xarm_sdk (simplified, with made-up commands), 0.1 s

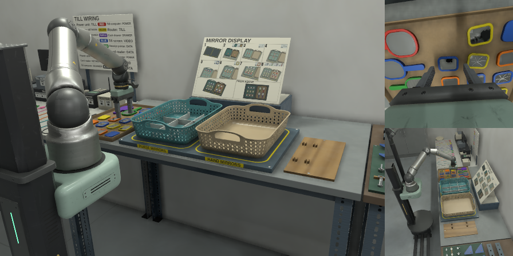R 586 277 29, -1 0 -100, -100 2 1, 72. Base. Camera -582 -751 479, 82 47 -33, 48 -87 -4
arm.set_servo_cartesian([586.0, 277.2, 29.1, 179.7, -0.2, -91.1])
arm.set_gripper_position(553)
base.move(0.0, 0.0, 0.0)

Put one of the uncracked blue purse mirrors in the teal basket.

arm.set_servo_cartesian([587.5, 278.5, 19.3, 180.2, 0.3, -91.6])
